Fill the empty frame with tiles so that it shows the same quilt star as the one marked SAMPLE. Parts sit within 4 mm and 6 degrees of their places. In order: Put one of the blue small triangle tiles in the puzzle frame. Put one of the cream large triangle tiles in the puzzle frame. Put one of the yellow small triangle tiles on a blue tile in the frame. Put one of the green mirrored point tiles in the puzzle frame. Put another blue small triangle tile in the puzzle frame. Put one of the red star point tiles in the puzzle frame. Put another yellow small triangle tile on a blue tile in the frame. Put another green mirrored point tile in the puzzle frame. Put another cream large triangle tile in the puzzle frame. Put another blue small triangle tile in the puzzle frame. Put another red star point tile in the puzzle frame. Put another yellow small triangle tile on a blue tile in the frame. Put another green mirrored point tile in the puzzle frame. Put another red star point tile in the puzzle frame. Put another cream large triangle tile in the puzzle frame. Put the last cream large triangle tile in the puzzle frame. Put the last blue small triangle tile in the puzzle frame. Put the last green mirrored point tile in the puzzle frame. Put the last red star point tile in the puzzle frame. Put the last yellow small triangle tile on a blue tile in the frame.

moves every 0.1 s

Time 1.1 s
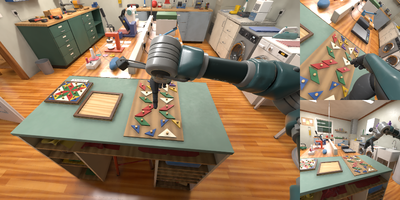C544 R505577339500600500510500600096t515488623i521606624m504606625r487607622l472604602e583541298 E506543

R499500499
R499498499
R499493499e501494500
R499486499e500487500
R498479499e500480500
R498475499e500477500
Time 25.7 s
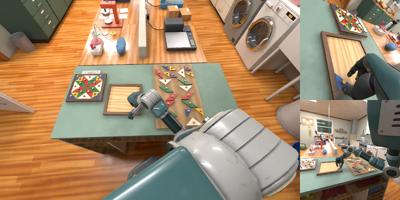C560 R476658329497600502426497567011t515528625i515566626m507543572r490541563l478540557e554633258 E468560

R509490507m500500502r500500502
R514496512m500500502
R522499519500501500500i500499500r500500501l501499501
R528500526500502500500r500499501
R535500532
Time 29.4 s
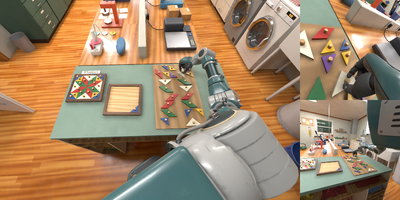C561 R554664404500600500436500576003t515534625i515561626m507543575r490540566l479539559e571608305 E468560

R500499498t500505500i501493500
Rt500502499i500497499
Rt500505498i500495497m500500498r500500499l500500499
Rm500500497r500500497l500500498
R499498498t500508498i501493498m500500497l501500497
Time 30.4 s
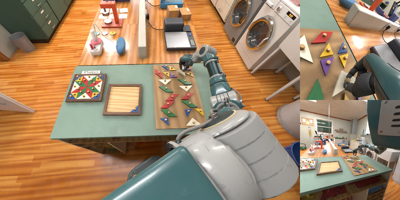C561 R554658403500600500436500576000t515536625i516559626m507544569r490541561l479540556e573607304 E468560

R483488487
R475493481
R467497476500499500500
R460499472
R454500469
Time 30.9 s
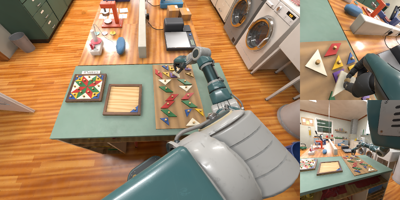C561 R541655394500600500435500576000t515536625i516559626m507544568r490541561l479540556e574612297 E468560

R452500467
R452500466e489517482
R452500467
R452499467
R453499467t502507498l500500499
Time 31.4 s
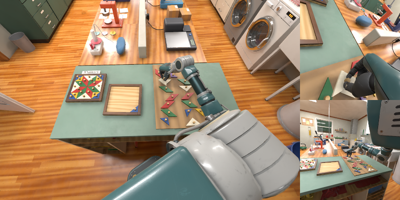C561 R517655378500600500435500576000t515537625i516559626m507544568r490541561l479540556e570620288 E468560

R453500467500499500500
R453500467
R452499467
R452499467e475514488
R453499468e473513488
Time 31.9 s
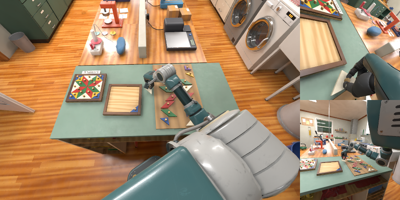C561 R494655362500600500434500576000t516536625i516559626m507544568r490541561l478540555e560627281 E468560

R457500470
R462500474
R470501479500499500500
R477502484
R486505489
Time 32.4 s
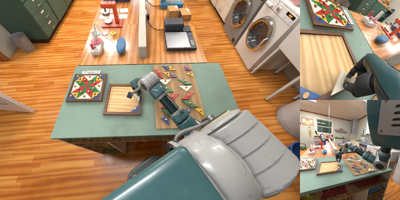C560 R477656350500600500434500575000t516537625i516559626m507544568r490541561l478540555e550631277 E468560

R492508493
R496510496
R499509497
R500505498
hold
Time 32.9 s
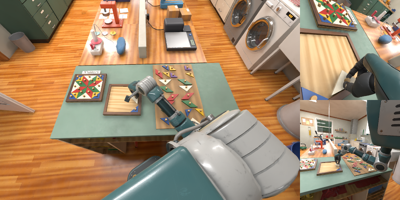C560 R475660348500600500434500575000t516537625i516559626m507544568r490541561l478540555e549632275 E468560

hold
R499501498500498500500
R499502498500497500500
R500504498500497500500
R500504499t500507498
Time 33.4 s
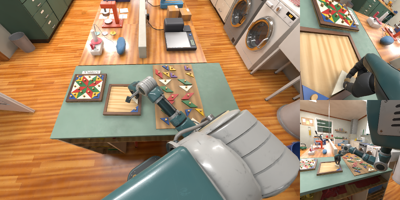C560 R475661348500600500431500573000t516537625i516559626m507544568r490541561l478540555e550631275 E468560

R500505498
R500503498
R501502498
R502501499
R502501499
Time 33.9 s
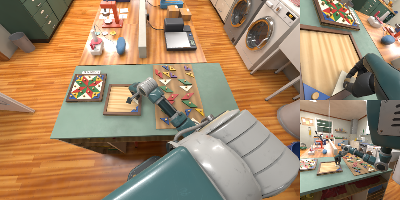C560 R475663348500600500431500573000t515537625i516559626m507544568r490541561l478540555e551631275 E468560

hold
hold
R500499499
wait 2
R500500499500501500500t500503499i500496499
R500501499500502500500t499500500i500499500
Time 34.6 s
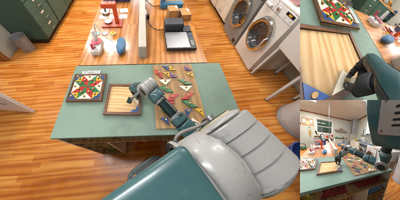C560 R476663348500600500432500573000t515536625i516559626m507544568r490541561l478540555e551631275 E468560

Rt500499500i500501500
Rt500498500i500502500
R500499498i500502500
R500497498t500497500i499503500
R500491499t500493500i499506500m500500502r500500502l500500502
R500485499i500504499m500499503
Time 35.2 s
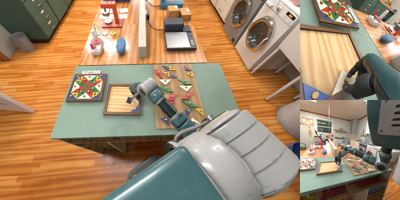C560 R476662348500600500433500574006t515532625i515563626m507544569r490541561l478540555e551631274 E468560

R501482500m500499503r500500503l500500503
R504484501t500499500m500500502
R510490505m499500502r500500502
R517496508r500500502l501500501
R526499513m500501502
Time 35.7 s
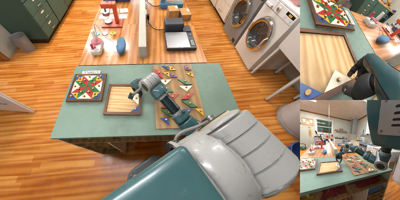C560 R480656350500600500433500574011t515528625i516566625m506543573r490541565l478540558e553630277 E468560

R533500517r500499501
R542499522500501500500l500499501
R547499524e526490505
R549499525
R548500526
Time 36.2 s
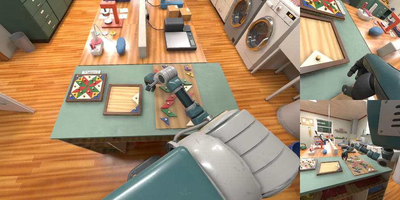C561 R500656362500600499433500574012t515528625i515566625m507544574r490540566l478539559e565625280 E468560

R549499526501501500500
R549499525
R549499525
R549499526
R549499526500501499500
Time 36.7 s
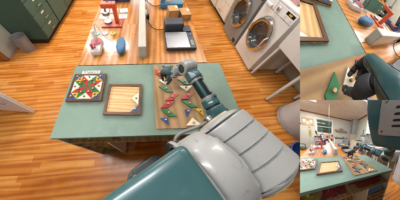C561 R524656375500600500434500575012t515528625i515566625m507544574r490540566l478539559e576618284 E468560

R549499525e511487512
R549499525
R549499525
R549498526
R548499524500501500500
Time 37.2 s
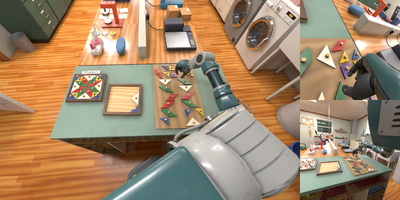C561 R549656389500600500434500575012t515528625i515566625m507544574r490540566l478539559e580610292 E468560

R544498522
R538499519
R530499515
R523501511
R515501506
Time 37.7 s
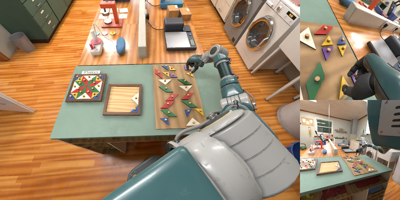C561 R566656399500600500435500576012t515528625i515566625m507544574r490540566l478539559e580604301 E468560

R509502503
hold
hold
R499499498
hold
hold
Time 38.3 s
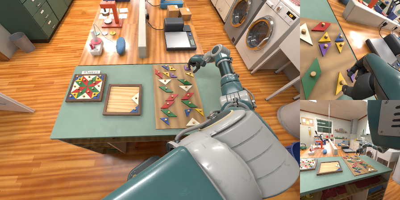C561 R569657400500600500435500576012t515528625i515566625m507544574r490540566l478539559e580603302 E468560

R500505499
R499510499
R499514498
R499513498t500504499i500498500
R500511498t500507499i500496500
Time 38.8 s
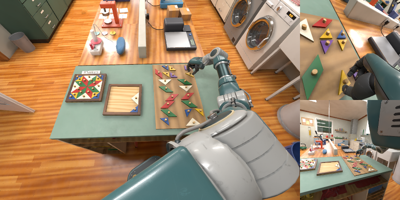C561 R569663400500600500435500576010t515530624i516565625m507544574r490540566l478539559e578604303 E468560

R500506498t500506500i500496500
Ri500496500
R499500498t500503500i500496500
Rt500505500i500495500
Ri501495500
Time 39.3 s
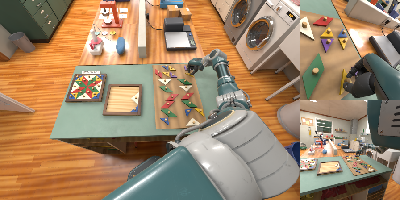C561 R569664400500600500435500576001t515536625i516560626m507544574r490540566l478539559e577604303 E468560

Rt500502499i500498499
R500495498t501504498i501496498m500500498r500501498l501501498
R500489498t501506498i501494498m500500497r500500497
R499483498m500500497l501500497
R496481497t500506499m500500497r500500497l500500498
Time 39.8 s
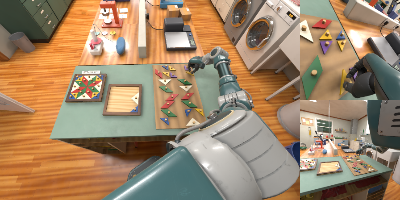C561 R569660400500600500435500576000t515536624i516559625m507544571r490540563l479539557e578604302 E468560

R492483493500498500500
R486486490500495500500
R479491484500491500500m500500498r500501499l500501499
R471495480500488500500
R463499474500486500500
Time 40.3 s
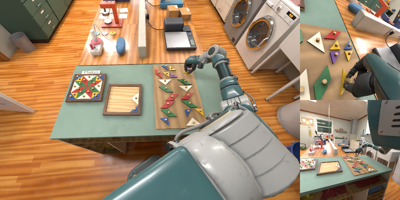C561 R559655394501600500426500567000t515536625i516559626m507544568r490541561l478541555e581605298 E468560

R456499470500484501500
R453500468500482501500
R452500467500481501500
R452500468499481500500
R452499468499481500500
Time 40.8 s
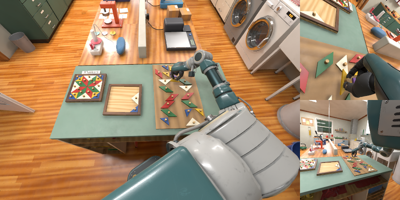C561 R536655378501600500409500541000t515536625i516559626m507544568r490541561l478541555e581610292 E468560

R452499468499481500500
R453500467500481501500
R453500467500482501500
R453500467500482501500
R452499468499481500500e484509504
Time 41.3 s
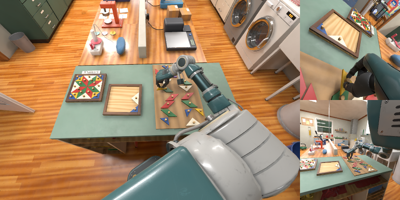C561 R513655362500600501400500509000t515536625i516559626m507544568r490541561l478541555e577613292 E468560

R452499468499481500500
R452500467499481501500
R453499467500482501500
R453499467500482501500
R452499468500482500500t502506499
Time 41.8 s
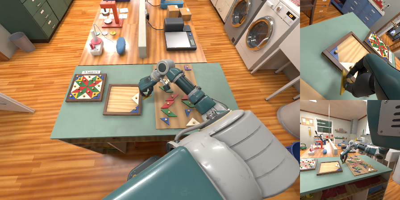C561 R489655346500600500403500477000t515536625i516559626m507544568r490541561l478541555e568617295 E468560

R455500469500482500500
R459500472500484500500
R467500477500487500500
R474501482500490500500e479505503
R481503487499493501500
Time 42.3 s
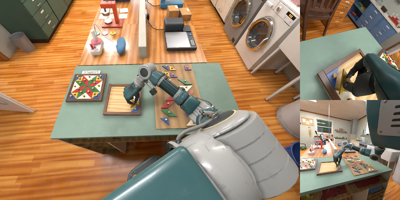C561 R473656335501600501411501455000t516536625i516559626m507544568r490541561l478541555e556620298 E468560

R488506491499495501500
R494507494
R498507497
R500506498
hold
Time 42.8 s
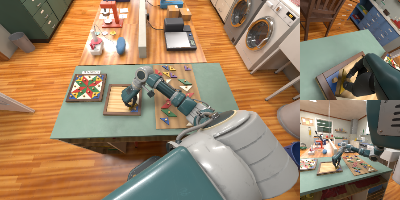C561 R470659333500600500412500452000t516536625i516559626m507544568r490541561l478541555e553621298 E468560

hold
R499499499t500506498
hold
hold
R500501499501498500500
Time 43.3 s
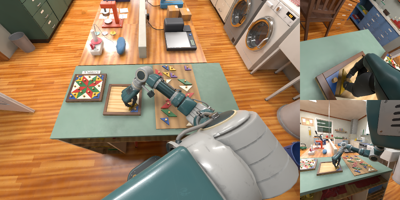C561 R470659333500600500412500452000t516536625i516559626m507544568r490541561l478541555e553622298 E468560

R499503499501497500500
R499504499
R499505499500499500500
R501505499
R501504498
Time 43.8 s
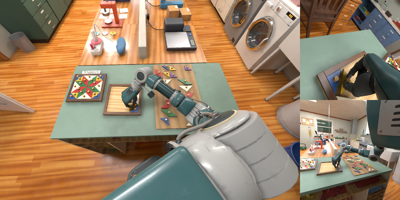C561 R470662333500600500414500449000t516536625i516559626m507544568r490541561l478541555e552622298 E468560

R503502497
R504501496
hold
R502500497
hold
